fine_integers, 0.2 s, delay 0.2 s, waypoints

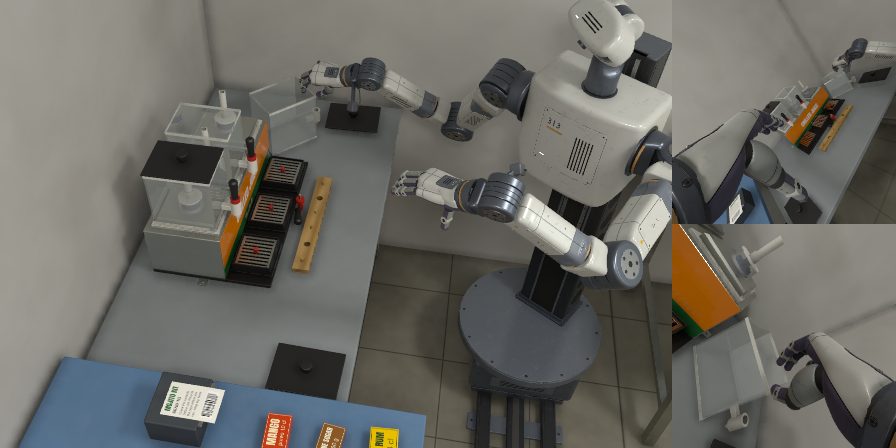R 208 -764 200, -11 -58 -81, 57 -70 43, 30, tips 15 25 124, 24 70 126, 6 70 126, -10 40 66, -22 39 59. L 573 -88 458, 0 -36 -93, 0 93 -36, 96, tips 15 12 123, 21 -106 124, 4 -106 125, -13 -107 122, -28 -104 102. Base. Camera 1476 496 1527, -50 -46 -73, -68 73 1
20829,-76382,20041,24521,7215,-3745,3002,1473,2454,12420,2390,6959,12558,584,6954,12550,-970,4022,6618,-2166,3939,5935,57287,-8786,45785,57,-30879,5757,9600,1503,1200,12308,2111,-10565,12424,401,-10618,12530,-1255,-10691,12154,-2814,-10436,10223,0,0,0

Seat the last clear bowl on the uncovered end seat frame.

19375,-77159,20269,23408,10680,-1711,2990,1457,2488,12419,2321,6812,12557,582,6960,12547,-977,4025,6545,-2127,3976,5848,57295,-8790,45803,100,-30883,5722,9600,1503,1196,12309,2111,-10564,12424,401,-10617,12531,-1256,-10692,12153,-2815,-10435,10223,58,41,5
